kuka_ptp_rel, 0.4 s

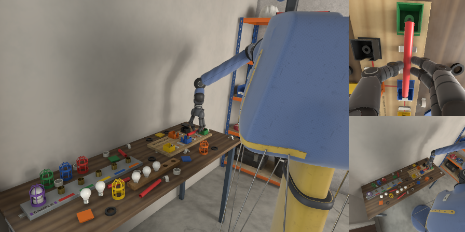R joints 57 91 -92 108 -56 -11 -49, 432 -700 79, 1 0 -100, -89 46 -1, 15, tips 0 -19 176, 15 19 177, -15 19 177. Torso joints 911. Base. Camera 239 964 744, 21 -92 -32, -97 -23 5

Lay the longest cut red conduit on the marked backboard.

PTP_REL {A1 -0.92, A2 -0.91, A3 -0.52, A4 -0.79, A5 1.37, A6 -0.33, A7 -0.63}
GRIP(0.4)
